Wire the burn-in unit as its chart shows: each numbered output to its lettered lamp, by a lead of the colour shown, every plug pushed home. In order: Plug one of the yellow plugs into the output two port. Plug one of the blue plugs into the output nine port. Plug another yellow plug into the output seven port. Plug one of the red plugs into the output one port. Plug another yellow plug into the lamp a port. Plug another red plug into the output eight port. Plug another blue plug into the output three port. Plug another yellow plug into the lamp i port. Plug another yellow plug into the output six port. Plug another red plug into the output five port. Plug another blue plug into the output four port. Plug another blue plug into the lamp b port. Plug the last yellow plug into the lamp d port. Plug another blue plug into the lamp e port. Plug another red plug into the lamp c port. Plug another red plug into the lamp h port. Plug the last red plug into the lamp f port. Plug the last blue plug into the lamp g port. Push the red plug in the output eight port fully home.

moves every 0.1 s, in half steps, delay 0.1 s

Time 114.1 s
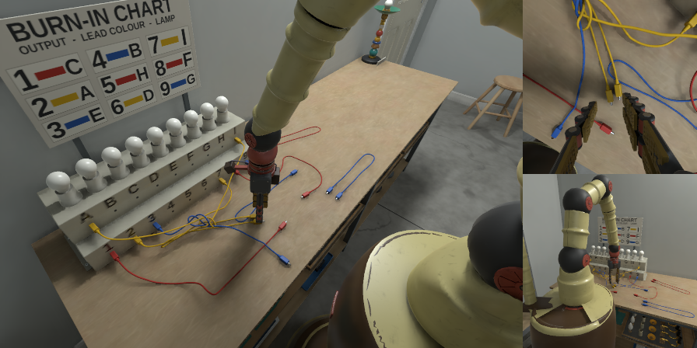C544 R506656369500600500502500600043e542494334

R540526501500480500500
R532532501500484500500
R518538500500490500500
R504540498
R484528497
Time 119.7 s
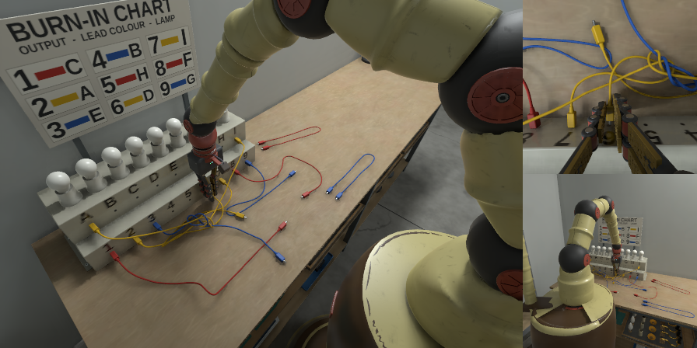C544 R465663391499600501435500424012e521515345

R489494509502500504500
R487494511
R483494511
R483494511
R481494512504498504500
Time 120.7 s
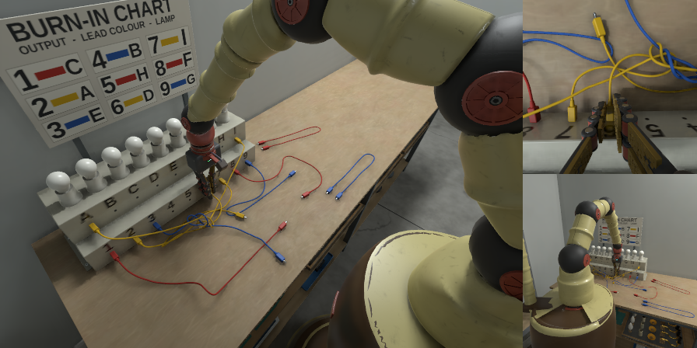C544 R464663393500600501435500424012e520516346

hold
hold
R502494498500500500500
hold
hold
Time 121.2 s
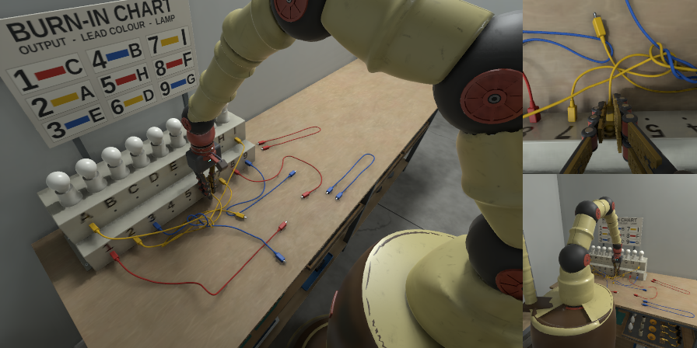C544 R464663393499600501435500424012e521515346

hold
R502496498
hold
hold
hold
R502496498500500500513
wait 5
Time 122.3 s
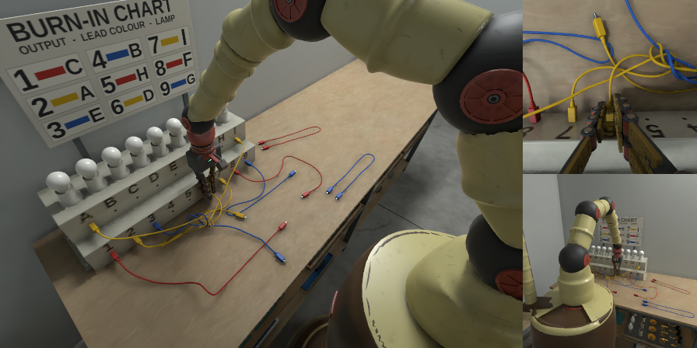C544 R464663393500600501435500424016e521515346

hold
hold
R502494496
R507482493
R511468491
R509450493
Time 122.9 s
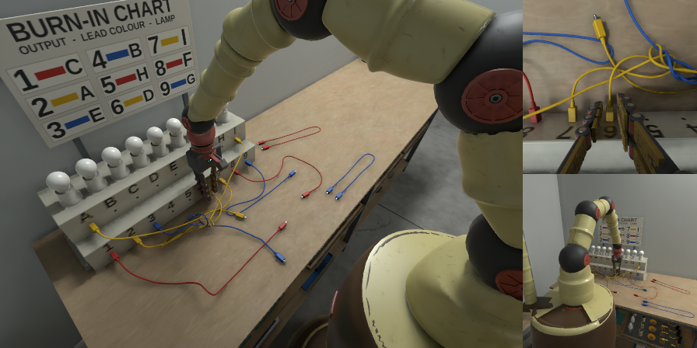C544 R465662392500600501435500424025e521514346

R508432499498498500519
R512408505498490500500
R527400514500480500500
R557418533500472498500
R588448552500468498500
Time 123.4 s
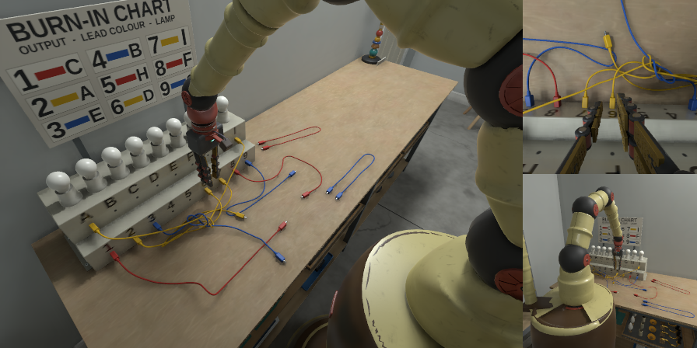C544 R468643393499600501441500419026e529502341

R598476570500466498500
R598492578500464498500
R593500584500460498500
R589498590500458498500
R587496592502458498500
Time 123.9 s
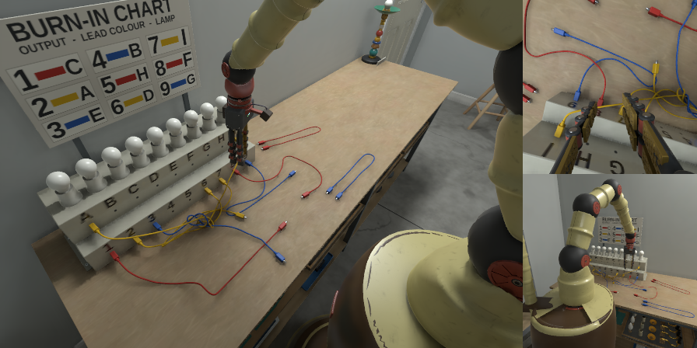C544 R492636411499600500470500405044e542497349

R585496593502458498500
R585496591502458498500
R583496593502458498500
R578498597502460498500
R562498601502460498500
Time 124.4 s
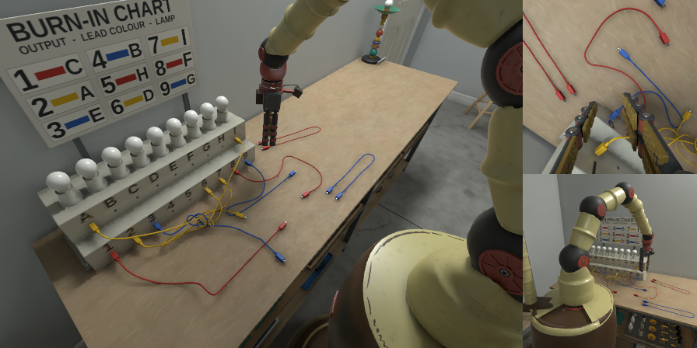C544 R514636436499600499508499400044e553502362

R517500604502462498500
R474510596504464498500
R456546569504468500500
R461576539502474500500
R477580514502480500500
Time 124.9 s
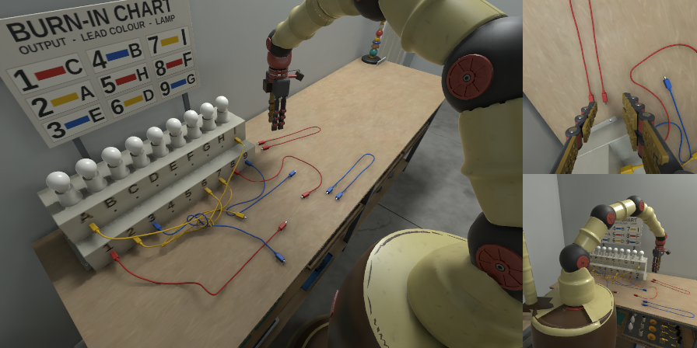C544 R517640461500600499541499409044e553518377

R490560503504486500500
R498532496
R500508496
hold
hold
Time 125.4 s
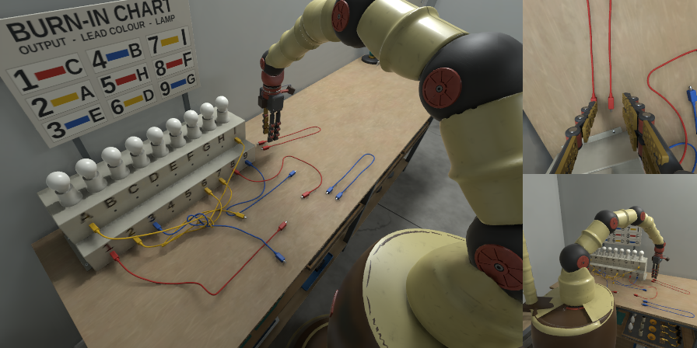C544 R514654464500600500550500414044e550529381

hold
hold
R500496496
R500494496
R500494496
hold
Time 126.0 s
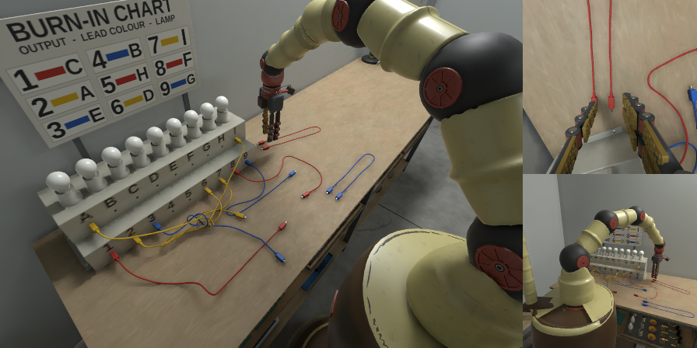C544 R513655464500600500550500414044e550529381

hold
R500498496500500500478
R500514494
R501532492500502500500
R501548492
R500552496500502500500
